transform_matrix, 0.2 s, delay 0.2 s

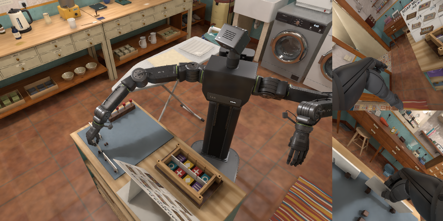R 557 -629 894, 0 0 -100, 90 -43 0, 0, tips 12 32 104, 20 45 105, 5 45 106, -9 35 48, -18 35 44. L 418 342 1118, 0 0 -100, -100 0 0, 81, tips 13 10 103, 18 -89 104, 3 -90 105, -11 -90 102, -24 -88 86. Base. Camera 1139 77 1936, -66 -29 -70, -38 93 -2
right matrix: 0.433 0.902 0.002 0.557 0.902 -0.433 0.002 -0.629 0.003 0.001 -1.000 0.894; gripper: 0.000; thumb: 0.012 0.032 0.104; index: 0.020 0.045 0.105; middle: 0.005 0.045 0.106; ring: -0.009 0.035 0.048; little: -0.018 0.035 0.044
left matrix: 0.001 -1.000 -0.002 0.418 -1.000 -0.001 0.001 0.342 -0.001 0.002 -1.000 1.118; gripper: 0.081; thumb: 0.013 0.010 0.103; index: 0.018 -0.089 0.104; middle: 0.003 -0.090 0.105; ring: -0.011 -0.090 0.102; little: -0.024 -0.088 0.086
base: 0.000 0.000 0.000

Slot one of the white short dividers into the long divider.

right matrix: 0.369 0.929 0.004 0.556 0.929 -0.369 -0.005 -0.623 -0.003 0.005 -1.000 0.927; thumb: 0.013 0.039 0.102; index: 0.019 0.043 0.104; middle: 0.005 0.042 0.104; ring: -0.009 0.034 0.049
left matrix: 0.001 -1.000 -0.002 0.418 -1.000 -0.001 0.002 0.342 -0.002 0.002 -1.000 1.118
